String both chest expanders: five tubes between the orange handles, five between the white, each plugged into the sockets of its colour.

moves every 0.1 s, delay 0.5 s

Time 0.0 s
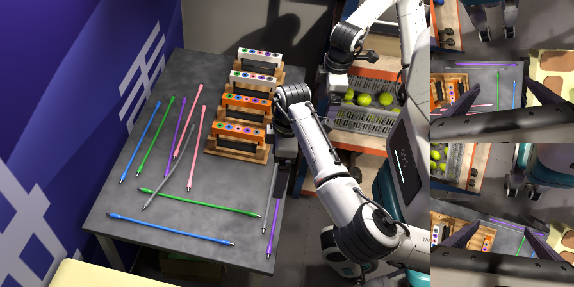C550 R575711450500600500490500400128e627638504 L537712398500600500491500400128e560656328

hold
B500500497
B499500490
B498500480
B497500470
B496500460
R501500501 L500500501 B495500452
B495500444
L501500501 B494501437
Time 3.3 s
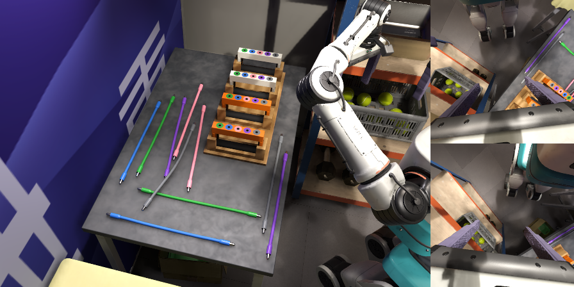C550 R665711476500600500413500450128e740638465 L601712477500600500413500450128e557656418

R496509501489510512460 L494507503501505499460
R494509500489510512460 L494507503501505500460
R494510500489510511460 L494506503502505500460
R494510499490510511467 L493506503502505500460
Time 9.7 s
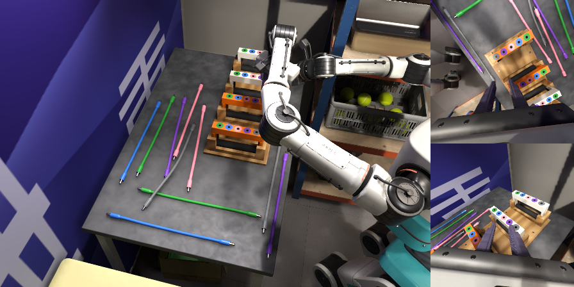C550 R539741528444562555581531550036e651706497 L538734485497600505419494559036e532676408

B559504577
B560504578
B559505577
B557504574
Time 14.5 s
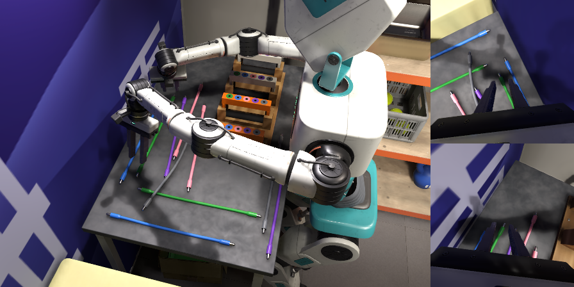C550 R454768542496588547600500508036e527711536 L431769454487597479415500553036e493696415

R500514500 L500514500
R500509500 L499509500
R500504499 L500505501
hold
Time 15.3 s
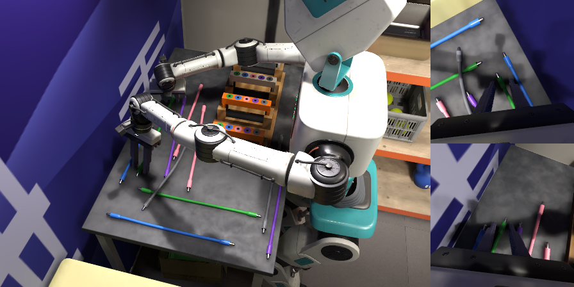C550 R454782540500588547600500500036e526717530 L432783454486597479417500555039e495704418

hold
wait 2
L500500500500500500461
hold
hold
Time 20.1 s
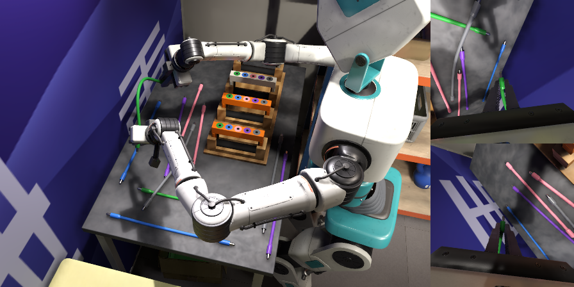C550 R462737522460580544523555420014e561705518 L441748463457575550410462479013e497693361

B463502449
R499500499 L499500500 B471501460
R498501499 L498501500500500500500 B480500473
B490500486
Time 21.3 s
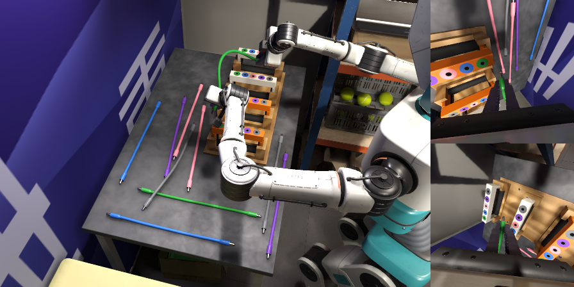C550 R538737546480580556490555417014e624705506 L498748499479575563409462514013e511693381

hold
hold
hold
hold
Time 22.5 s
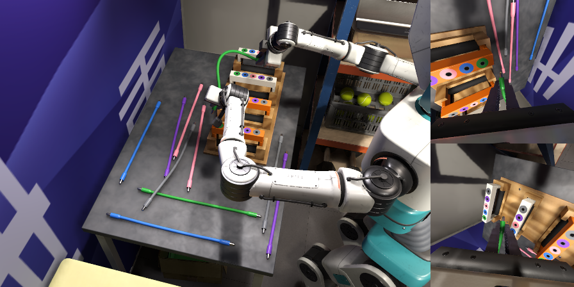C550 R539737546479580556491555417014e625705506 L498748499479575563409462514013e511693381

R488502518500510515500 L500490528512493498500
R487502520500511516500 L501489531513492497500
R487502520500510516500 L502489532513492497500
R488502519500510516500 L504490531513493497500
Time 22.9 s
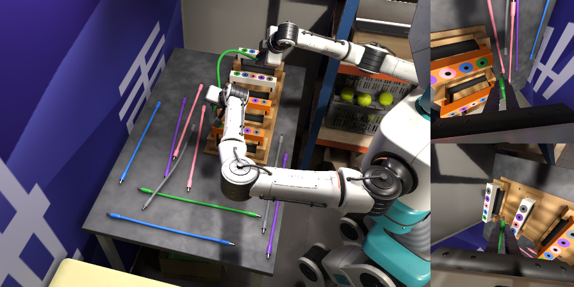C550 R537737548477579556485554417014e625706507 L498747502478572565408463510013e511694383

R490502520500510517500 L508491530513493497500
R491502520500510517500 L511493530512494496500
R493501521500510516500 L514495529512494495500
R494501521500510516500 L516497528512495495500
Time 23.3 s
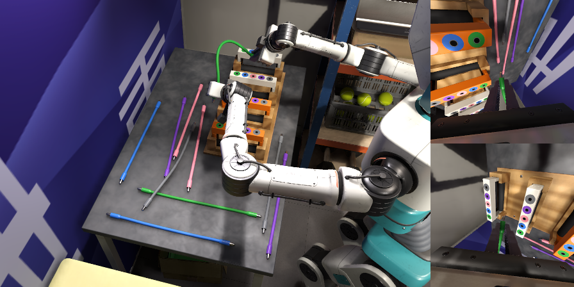C550 R533738555469574560463548421014e625709506 L498743513473562573406466495013e512698390

R495501521500511516500 L518499527513495495500e512522519
R497501522499511517500 L520500526513495495500
R499501522499510517500 L521499525512495494500
R502501523500509516500 L521500523512495494500
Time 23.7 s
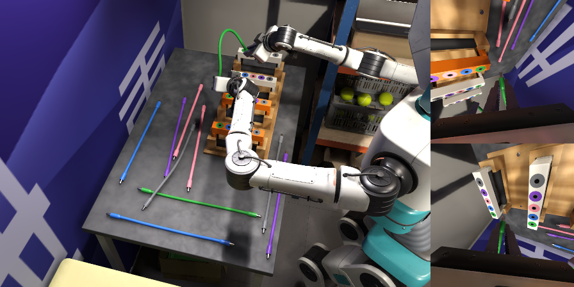C550 R528739564461566565441536428014e626712506 L502740526469550581406474480013e516705398

R503499522500509515500 L520500521511496495500
R504500517500507511500 L516500516509497496500
R503500511500504508500 L511499510507498497500
R502499506500502504500 L506500505
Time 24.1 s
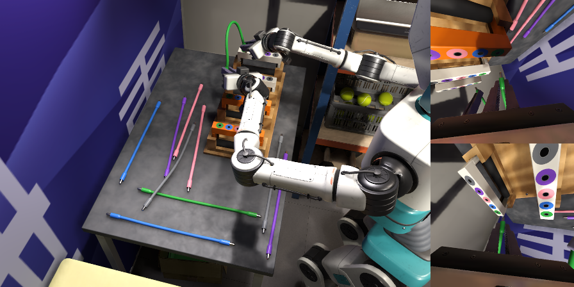C550 R527740573457556571423518439014e627715506 L510740538466537587406487469013e522715407

hold
hold
hold
hold
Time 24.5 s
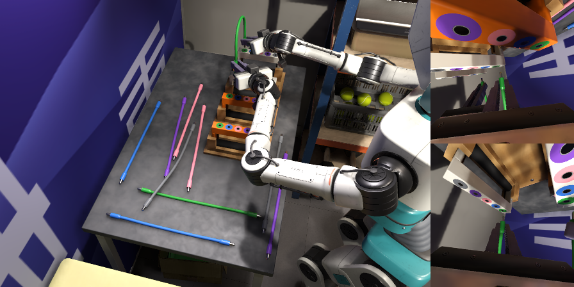C550 R528740581456548576414502448014e629717506 L518740546464527589407499463013e529724412

R500502499 L500502500
R499505499 L500504500
R499509499 L500508500
R500511499 L500510499
R500511500 L500510499e501503500
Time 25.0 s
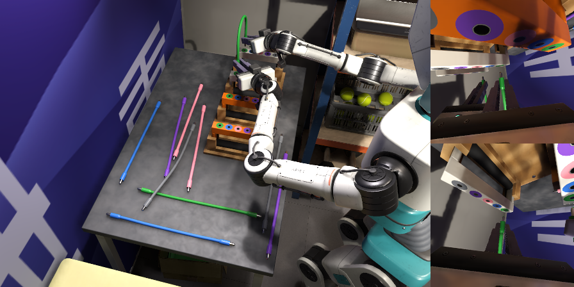C550 R528740582455547576414500449014e629717506 L519740547464525590407500462013e530725413

R500509500 L500508500e501502500
R500508500 L500508500e502503501
R500508500 L500509500e502503500
R501513501499501500500 L499514500498499499500
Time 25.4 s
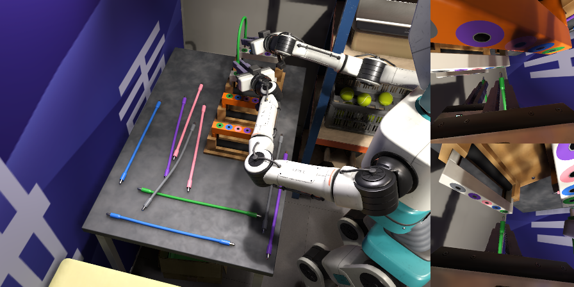C550 R528742582455547576414500449014e629719505 L519742547464525590407500463013e530727412

R502519502497501498500 L497520500
R503525502496501497500 L496525499496499498500
R504530503495501497500 L495528500495499497500
R505533504494502496500 L494534499494499497500
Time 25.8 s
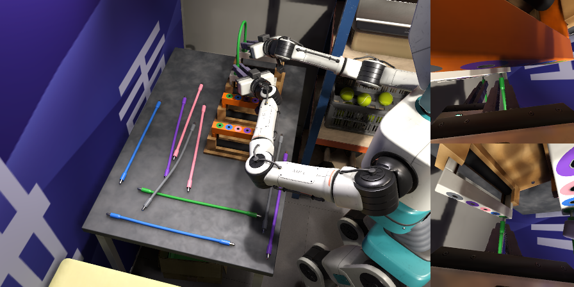C550 R528745582455546576414500449014e629720505 L519745547463525590407500462013e531728412

R506539504493502495500 L493539500493498497500
R506540504 L493540500
R506539504 L493539500
R505534504 L494531500493499497500
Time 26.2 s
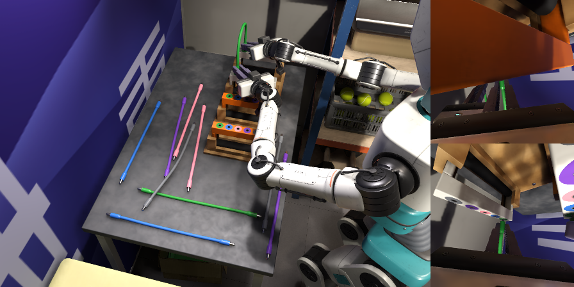C550 R528747582455546577413500450014e628720504 L519747547463524590408500462013e532729413

R504530503493502495500 L495528500493499497500
R504528503494501496500 L495527500
hold
hold
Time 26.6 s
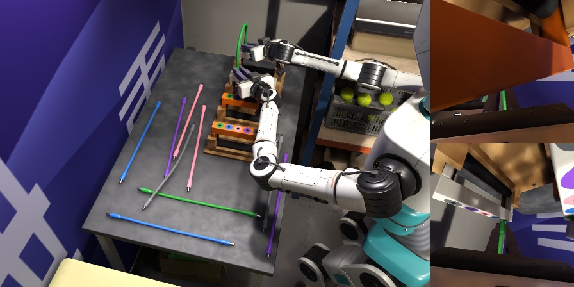C550 R528748582455545577413500450014e627720503 L519748547463524590408500461013e533730413

L495527500494499497500
hold
hold
R503520502496501497500 L496520500495500498500
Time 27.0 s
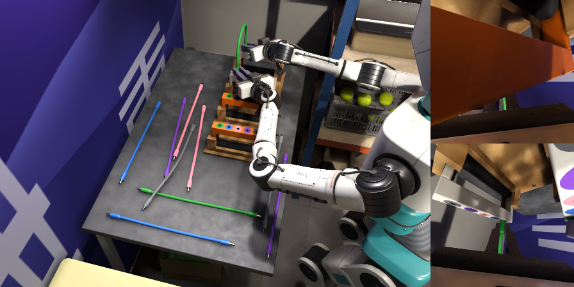C550 R528748582455546577413500450014e628720504 L519748547463524590408500461013e533730413

R501513501497501497500 L497514500496500498500
R500506499498500498500e502498503 L499507501497500499500
R499500498499500499515 L500501501498500500510
R499499499499499500500 L500500500
L500500500
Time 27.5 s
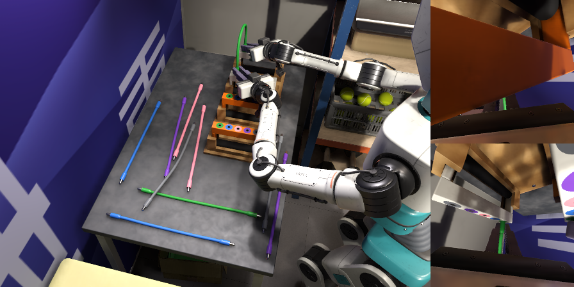C550 R528749583455546577413500450014e628721504 L519748547463524590408500462013e533730412

hold
R500499499500500500500
hold
R501501499 L501500499
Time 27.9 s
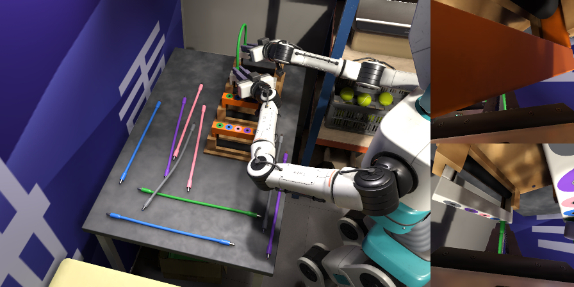C550 R528749582456547577413500450014e629720505 L519748547463525589408500462013e532730412

R504500494 L503499493
R508498487 L506497485e491500487
R514494478499500498500 L509495477499500500500
R517490470498500495500 L511493473497501501500
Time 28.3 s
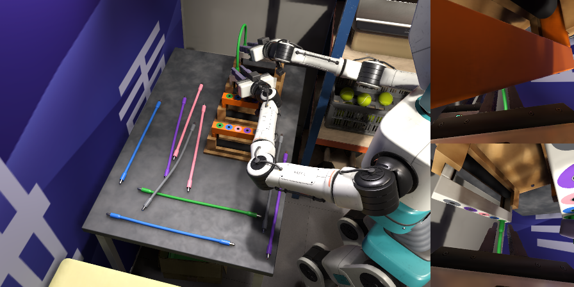C550 R528748582455547576414500450029e629720505 L519748547463526589408500462023e532729412

R513488466497498490500 L508494475492502503500
R507488467497496486508 L504495480488503505513
R502489471498494484500 L500497483486504506500
R500493475498492484500e490483501 L497498484485505506500
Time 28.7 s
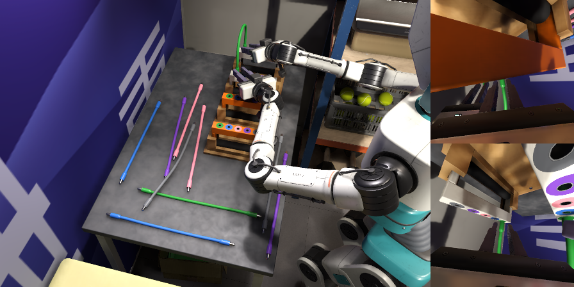C550 R532747576456548576414501449029e634725507 L521747541463526589408499462023e529729407

R499495479498490484500 L495498485485506506500
R499496482498488485500 L494497486486507506500e488470495
R498498484498487486500 L492498486486507506500
R498499485499487487500 L492498487486507506500
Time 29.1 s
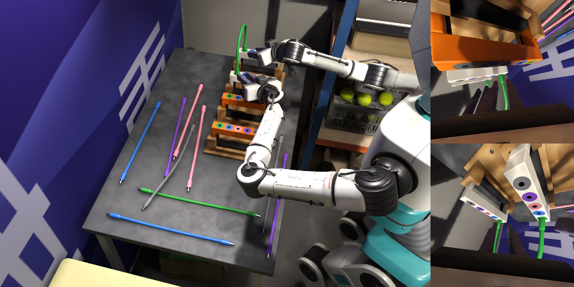C550 R535742563461558572418514444029e633723507 L523744531464537586407488467023e523722402

R499499486499487487500 L492498488486507505500
R499499487499486488500 L491498488487508505500
R499499487499486488500 L491499488487508506500
R500500486499486488500 L491499488487508506500
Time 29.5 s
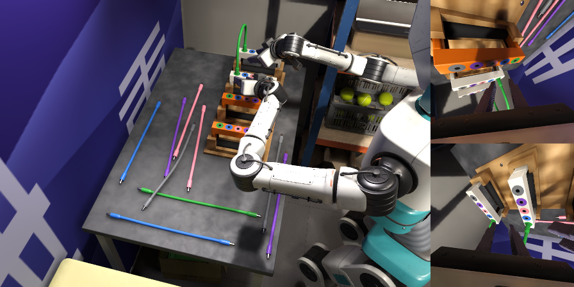C550 R535740554464568564434530431037e631717508 L521743525468552580406473480036e517710400

R500500485499486488500 L491499490487508505500
R500501484500486488500 L491500490487509505500
R499502482500486489500 L492501491487509505500
R499502482499486489500 L491501491488509505500
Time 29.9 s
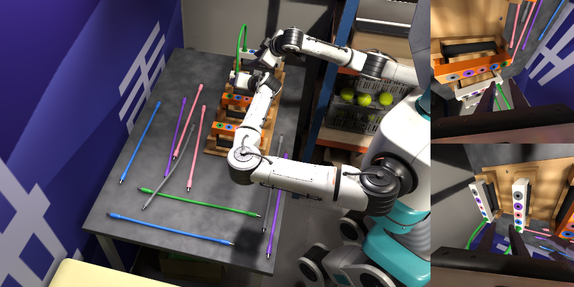C550 R534739548465576555456539419037e629713508 L517742519472564571407462498036e515701399

R500502482499486489500 L492501492488509505500
R500501482500486490500 L492502493488508504500
R500501485500489492500 L494501495491506503500
R500501490500493494500 L496501496494505502500
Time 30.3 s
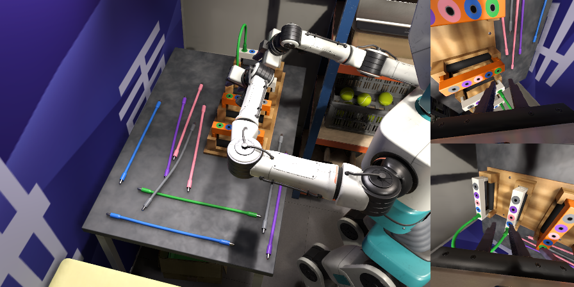C550 R534740540468583547486544412037e627709507 L513742515476576560412456520036e515695400

R500501495 L498501498497503502500
hold
hold
hold
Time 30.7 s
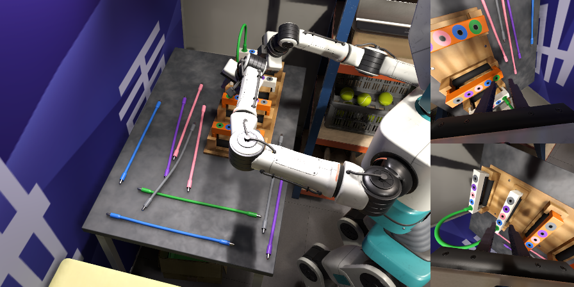C550 R534740533472587541508545411037e624707505 L510743512477583551418456536036e517692403

B501500501
B506500507
B514500519
R498501500 L499501500 B524501533
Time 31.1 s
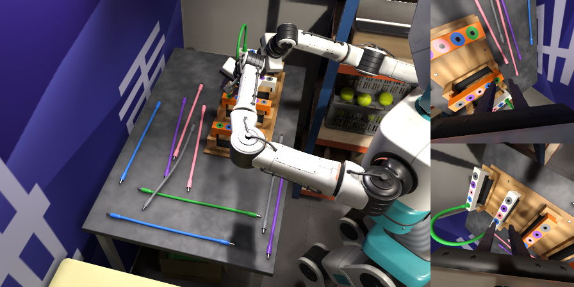C550 R534740532473587541510544411037e623706505 L509743511477584550419455538036e517691403

L498501499 B534502546
R498501499 B542502556
B547502564
R499500500500499500500 L499501500 B551503570
B554504574
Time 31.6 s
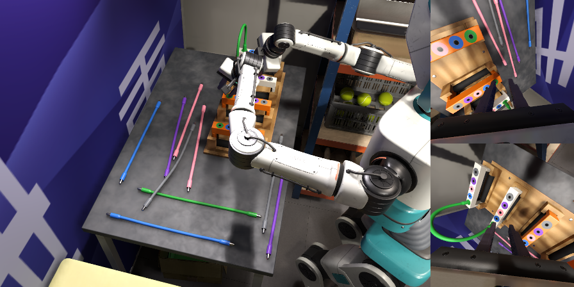C550 R527740531471587540513545411037e614706508 L503743509475584549418455535036e513691401

R499500499 L499501499 B555504574
B553504572
L501499500500499500500 B548503567
B543502559
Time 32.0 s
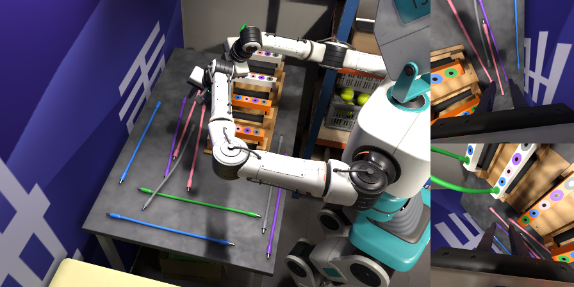C550 R492741522465587534529544415037e580706514 L472743496467584544413455520036e501691390

L501499500500500500500 B536502549
B528501538
R501499501 L500500500 B518501525
L501499501 B508500511
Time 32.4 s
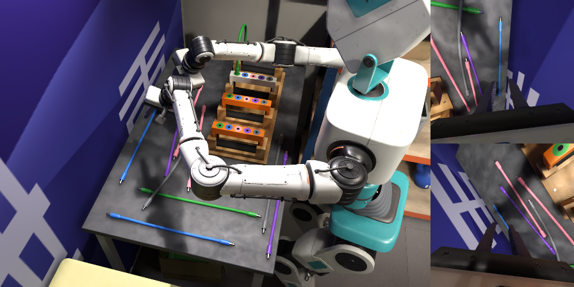C550 R452741501458587525548544424037e540706514 L438743472458584535411455500036e490691375

R502499502500501500500 L502499503
Le500497501
R500500500 L500500500
L499500499
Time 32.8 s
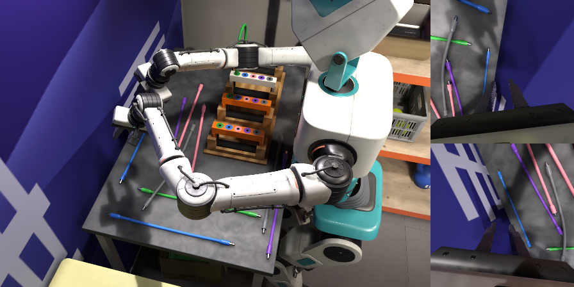C550 R429741484455587519558544432037e518706510 L420743453454584529411456487036e486691366

hold
hold
R500505506502498498500 L500503500497502499500
R500510512504495495500 L499508500494504498500
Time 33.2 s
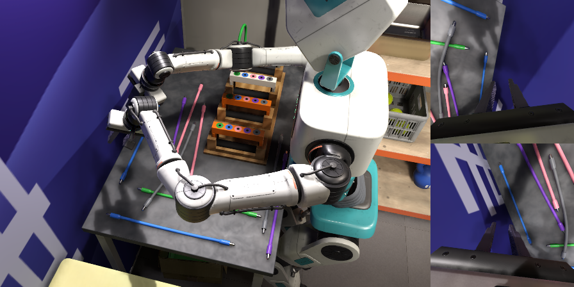C550 R428740483455587519558544432037e518706510 L419743452453584529412455487036e486690366

R501516520506492492500 L499512500490507497500
R502519525508490490500 L499515499488509496500
R504521527508489489500 L498515499487509496500
R505520527508489489500 L499516499487509496500
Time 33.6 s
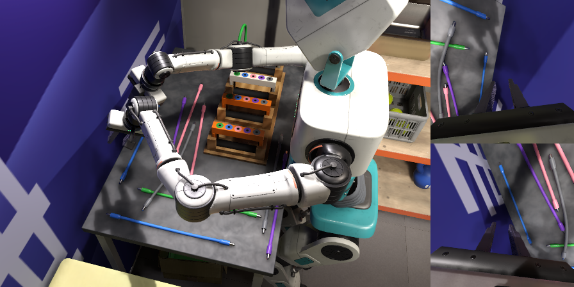C550 R428741483455587519558544432037e518706510 L419743452454584528411455487036e485690367

R507519528508489489500 L499516499487509497500
R508518528509489489500 L499516498487509497500
R508517528509489489500 L499515497487509496500
R509517528508489488500 L500515497487509496500
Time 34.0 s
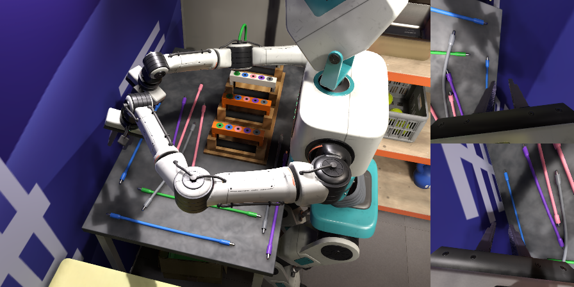C550 R429748493465591523572542445037e518705511 L419748452461590520409459504036e484690376

R510515529508489488500 L500515497488509497500
R510514530508489489500 L500514496488509497500
R510513532508489489500 L500514495488509496500
R509512532508489489500 L501514495488509496500
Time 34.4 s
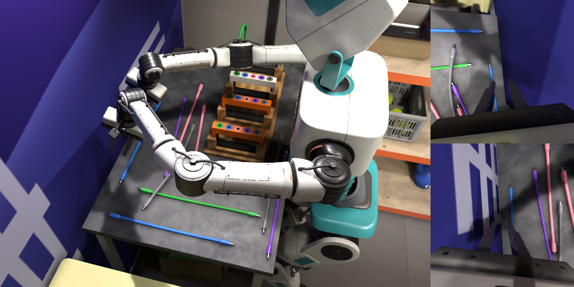C550 R432756505476592529586534463037e518705511 L418755451468594506409467524036e485691388

R508510531508489489500 L501513495488508497500
R508509530508490490500 L502511495489508498500
R507506524506492492500 L502508496492506498500
R505504517504495494500 L501505496495504499500
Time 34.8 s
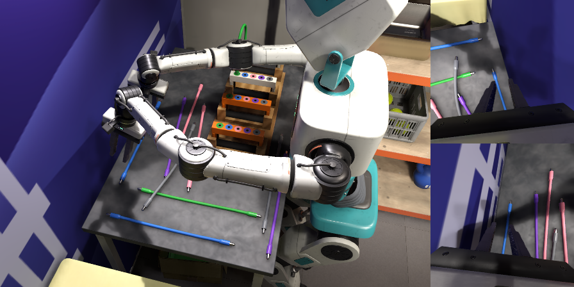C550 R436763518487592537596521482037e518705512 L418762450473596493412478542036e487694401

R502501508 L501502498497502500500
L500501499
R500500500500500500500
R500501500
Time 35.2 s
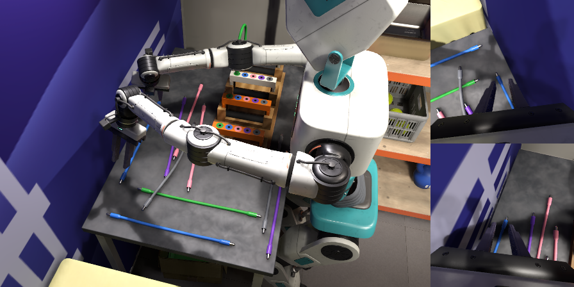C550 R441767532495588546600505500037e518706512 L419767447476595479417492556036e491697412

hold
R500501500500500500503 L500500500500500500504
R499503498500498500500 L499503500500501500500
R499508496500496500500 L499508501501502500500
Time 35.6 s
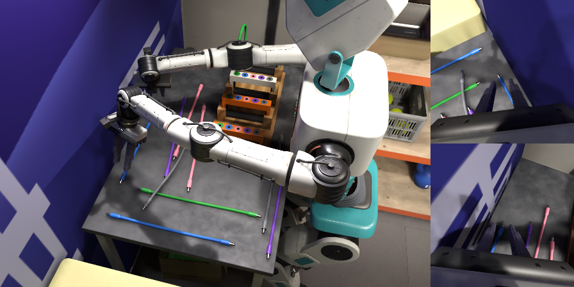C550 R441768534497588548600503502037e518705511 L419768447476594477418493557036e492697413

R499517495500496500500 L499518501501502501500
R498524496500496501500 L499525501500502501500
R499525497 L499525501
R500521500 L500520501
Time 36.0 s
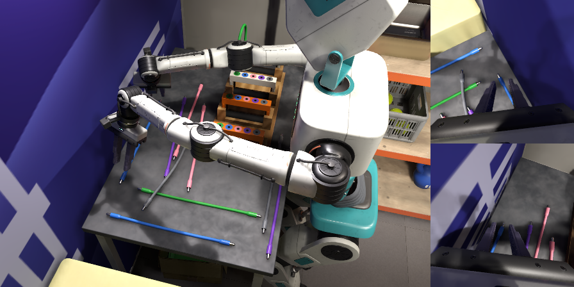C550 R441768534496588548600503503040e518706511 L419768447476594477419493558036e492698413

R500515499 L500514500
R499509499 L499510500
R500505500
hold
